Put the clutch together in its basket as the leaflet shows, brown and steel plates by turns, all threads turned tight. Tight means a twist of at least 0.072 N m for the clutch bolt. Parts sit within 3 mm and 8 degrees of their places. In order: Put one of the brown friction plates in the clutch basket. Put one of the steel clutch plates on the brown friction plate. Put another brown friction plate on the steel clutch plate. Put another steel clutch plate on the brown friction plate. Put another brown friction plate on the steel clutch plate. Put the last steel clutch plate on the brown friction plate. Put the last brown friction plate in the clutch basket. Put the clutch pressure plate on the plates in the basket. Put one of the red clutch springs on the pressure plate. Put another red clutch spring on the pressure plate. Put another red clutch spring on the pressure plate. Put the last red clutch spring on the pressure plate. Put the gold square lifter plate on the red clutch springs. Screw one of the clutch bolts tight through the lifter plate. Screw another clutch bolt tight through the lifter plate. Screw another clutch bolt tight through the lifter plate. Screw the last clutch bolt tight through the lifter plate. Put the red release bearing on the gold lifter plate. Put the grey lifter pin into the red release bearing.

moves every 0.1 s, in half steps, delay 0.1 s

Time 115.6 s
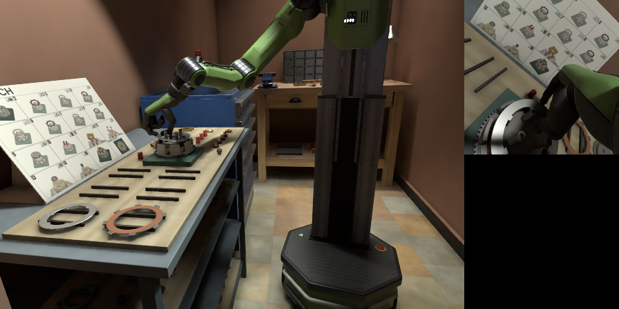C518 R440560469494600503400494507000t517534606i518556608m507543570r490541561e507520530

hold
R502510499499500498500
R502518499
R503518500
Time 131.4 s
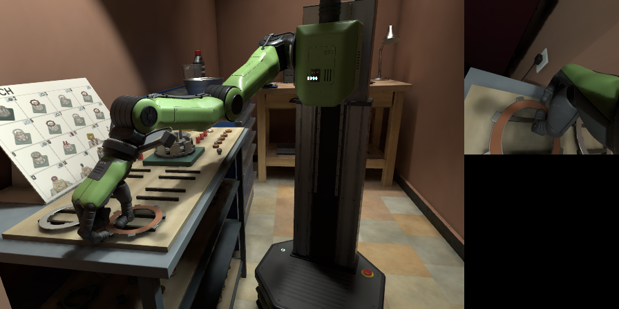C518 R442578362500600505446504416007t518530607i518561608m507543574r490541565e491533443

R500502500500500500500m500500497r500500498
Rt501504499i501496498r500500497
R500496500m500500497
R500490500r500500498
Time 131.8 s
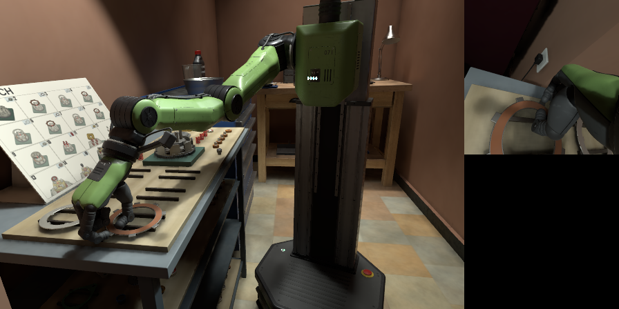C518 R442578362500600505446504416006t518531606i518560607m507543572r490541564e491533443

R500486500
R500484500t499503498m500500499
R500486500t499504497i500495498m500500498r500501499
R500492500t500506497i501493498r500501498
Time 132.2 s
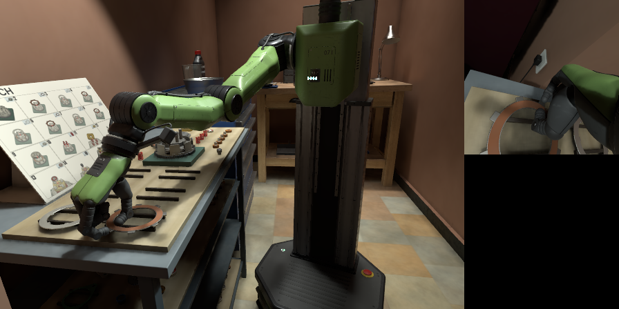C518 R442575362500600505446504416005t518531607i518560608m507543570r490541562e491533443

hold
Rt500507496i502492496m500501498r500500498
hold
R500496500t500509495i501491495m500501498
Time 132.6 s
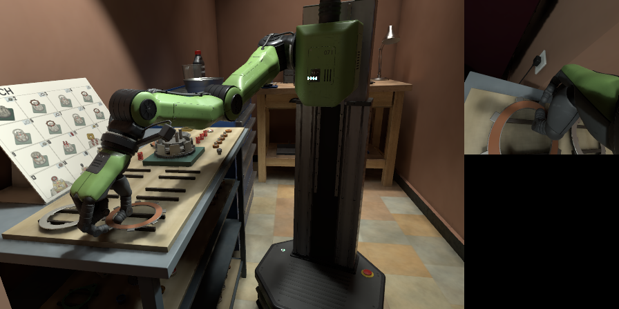C518 R442575362500600505446504416005t518531607i519559608m507544568r490542560e491533443

R500488500m500500498r500501499e500488500
R500476500e500476500
R502464499t500511494i502490496m500500498r500501498e500464500
R503454500e500458500
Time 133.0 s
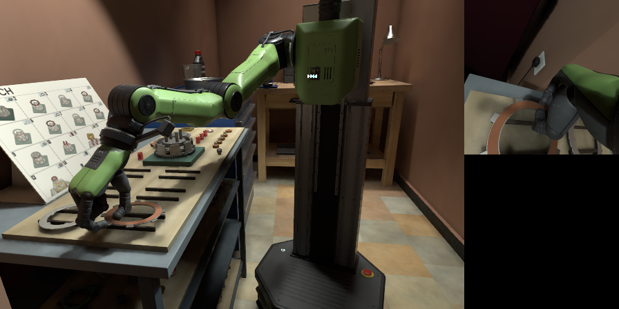C518 R441572362500600505446504416005t518531608i518559607m507544565r490542558e491530443

R500446500e500454500
R500452500e500456500
R500458500e500458500
R500462500e500460500
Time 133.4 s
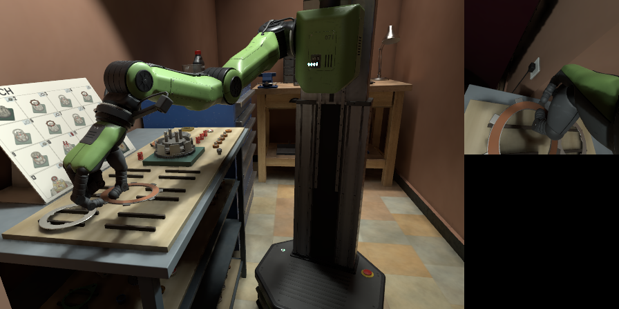C518 R442561362500600505446504416006t518531608i519559608m507545564r490543557e491521443

R500464500e500462500
R500460500e500462500
R501462502t501512493i502490495m500501499r500500499e500462500
R501460502e500460500
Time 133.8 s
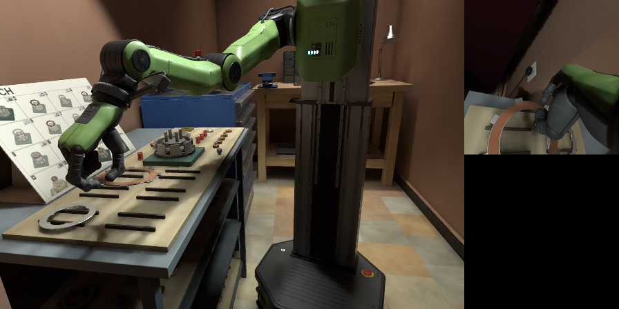C518 R442553362500600505446504416005t518531608i519559608m507545564r490543557e491512443

R500458500e500456500
R500458500e500456500
R500456500t500509494i499493497e500456500
R500458500t500505496i499496499m500499502r500500501e500458500
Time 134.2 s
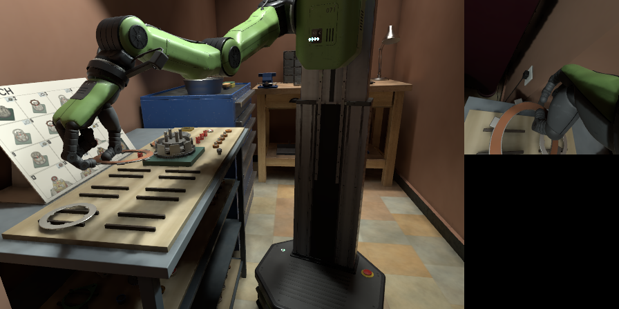C518 R442544362500600505446504416006t518531608i520559608m507546563r490543556e491503443

R500460500t500504496i499497499m500499503r500499503e500460500
R500462500m500499504r500499504e500460500
R500466500e500462500
R500478500i501495498m500499503r500499502e501468502
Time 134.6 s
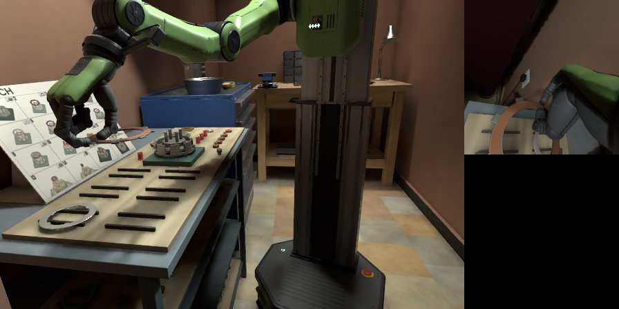C518 R441535362500600505446504416005t518532607i518560609m507544566r490542559e491494443

R501492502
hold
hold
R500496497
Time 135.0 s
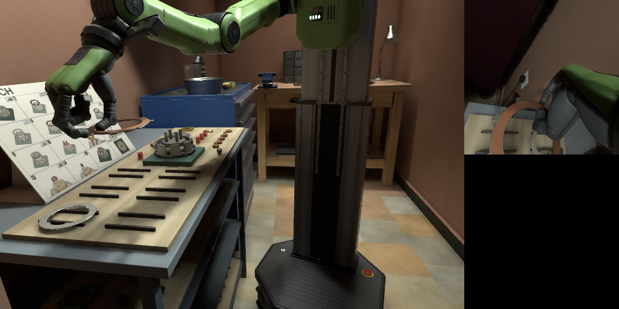C518 R442532362500600505446504416005t518532607i518560609m507543569r490541561e491491443

hold
R501498502
R499504524500504500500
R497512549498510501500
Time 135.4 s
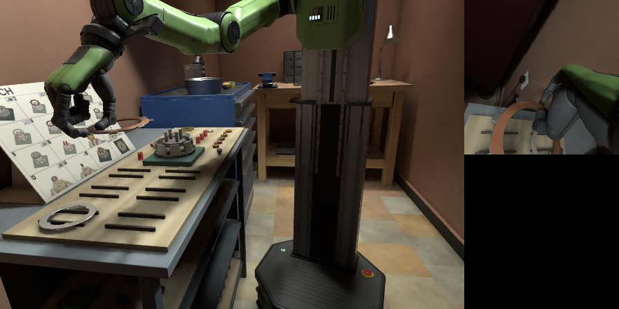C518 R442532362500600505446504416005t518532607i518560609m507543569r490541561e491491443

R495522575498516501500
R495524593498520501500
R496524600498522501500
R494524602498522501500
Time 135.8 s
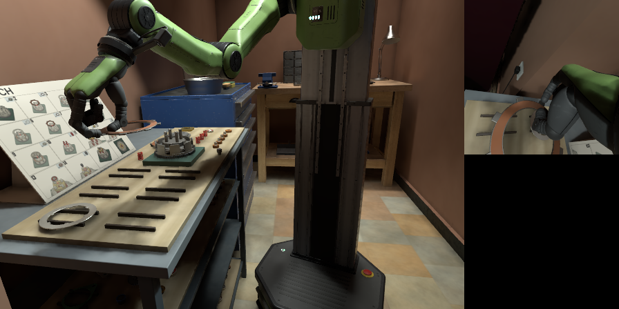C518 R441536377499600504437502422005t518532607i518560609m507543569r490541561e492509455

R493524600498524501500
R493526600498524501500
R493526600500526503500
R494526602500526503500
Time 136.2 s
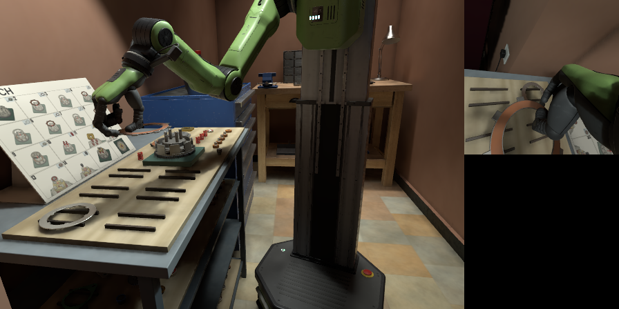C518 R440542399498600502424500435005t518532607i518560609m507543569r490541561e492524473

R494524602500528503500
R493524600501528502500
R495524599501530502500
R496522600501532502500
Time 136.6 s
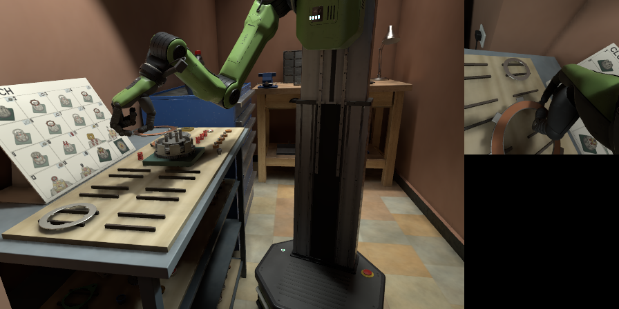C518 R439547421496600502413498451005t518532607i518560609m507543569r490541561e491531492

R497516599501532502500
R498510596500534503500
R498506591501534502500
R497502584503534503500
